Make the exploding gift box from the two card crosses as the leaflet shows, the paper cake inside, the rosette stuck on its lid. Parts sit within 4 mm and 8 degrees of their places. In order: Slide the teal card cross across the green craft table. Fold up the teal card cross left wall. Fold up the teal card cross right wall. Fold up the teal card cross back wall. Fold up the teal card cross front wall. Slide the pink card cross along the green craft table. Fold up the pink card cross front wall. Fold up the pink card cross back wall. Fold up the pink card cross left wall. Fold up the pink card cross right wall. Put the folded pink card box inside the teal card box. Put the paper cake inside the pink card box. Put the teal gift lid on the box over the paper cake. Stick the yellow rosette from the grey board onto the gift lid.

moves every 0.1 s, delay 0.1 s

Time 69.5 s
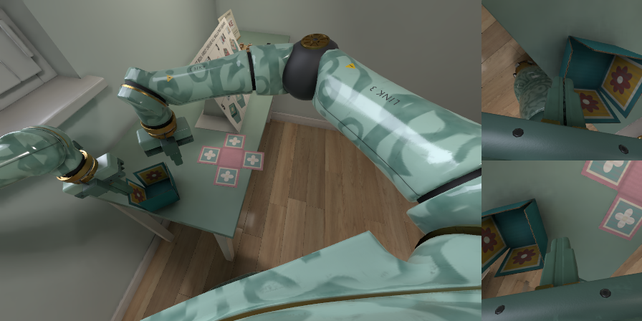C554 R456603328500600500590500544000e528536327 L421614310520597510587477544016e371550245 E482554

L500500499
hold
hold
hold
hold
R521497505e521501508 L499491499
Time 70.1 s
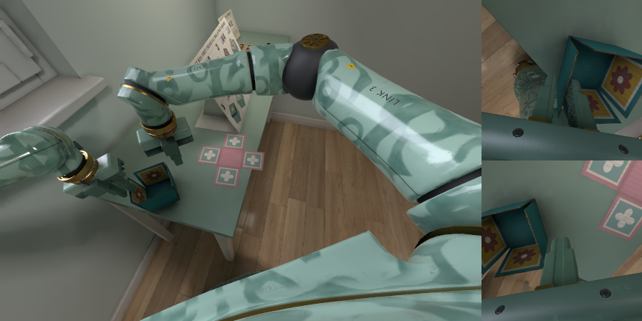C554 R456603328500600500590500544000e528536326 L421614310520597510587477544016e371550244 E482554

R541495511e541498514 L497483498
R552493515e550495514 L496477498
R551493514e550493510 L499476498499499501540
R550493513e549493506 L513475504498494502540
R550493513e549493503 L531476510496490504540
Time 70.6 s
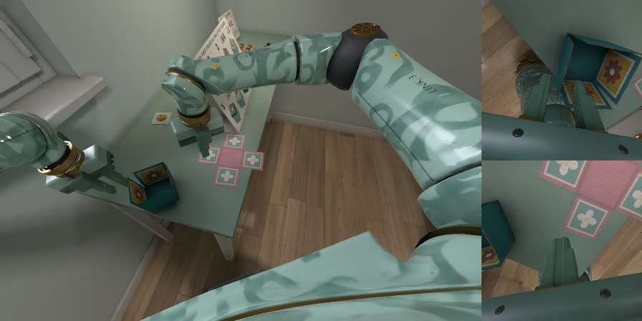C554 R482600335499600500590501544000e552534332 L423602311518598510584479549067e371545246 E482554

R552493514e550493499 L543483515495487505540
R552493514 L548492516495486505540
R550492514 L549498516496486505515
R547494512 L548500515496486505500
R530496508 L549500515497486504500
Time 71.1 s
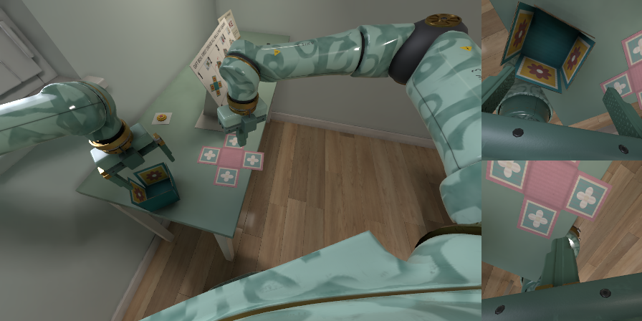C554 R505597342499600500590501544000e576531330 L445599319508600505572491569110e386538270 E482554

R512498503 L549503515497486504500
L545512514496486505500
L539519513496487504500
L525515507498492502500
hold
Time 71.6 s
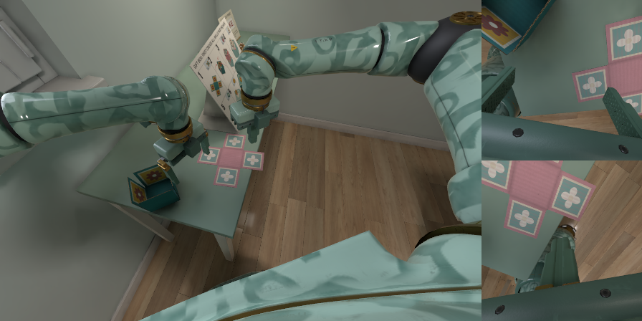C554 R508597342500600500590500544000e578530329 L466605326500600499555501583110e408537286 E482554

hold
hold
L500500500
hold
R501499499
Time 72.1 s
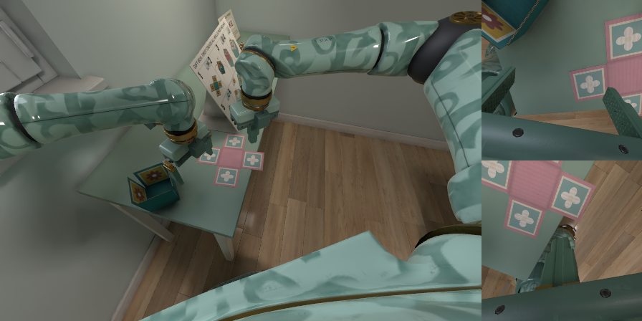C554 R508597342500600500590500544000e578530329 L466605326500600500555500583110e408538286 E482554

R501499499
hold
hold
B500498501
B500493505
B501485510
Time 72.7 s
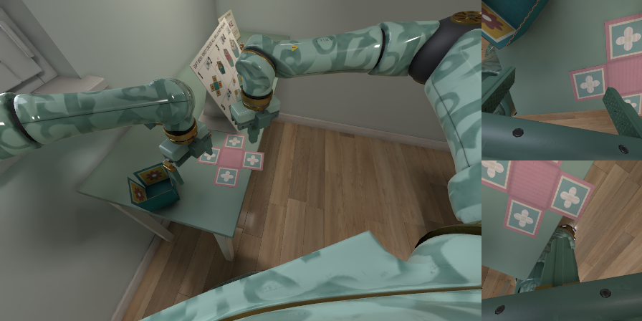C554 R508596343500600500590500544000e579530329 L467605326500600500555500583110e408538286 E482554

B501477515
B501469519
B502462524
B502456529
B503450533
